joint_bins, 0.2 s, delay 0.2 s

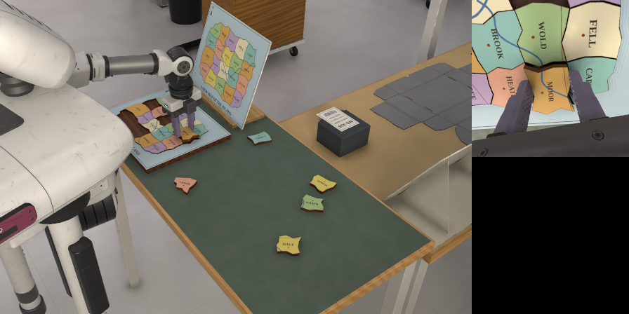R joints -73 107 98 99 74 80 -108, 716 211 41, 0 0 -100, 100 -10 0, 42. Torso joints 575. Base. Camera -172 -760 973, 59 51 -62, 65 -76 -1

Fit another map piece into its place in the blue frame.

129 127 129 127 127 129 129 75 128 128 128 128
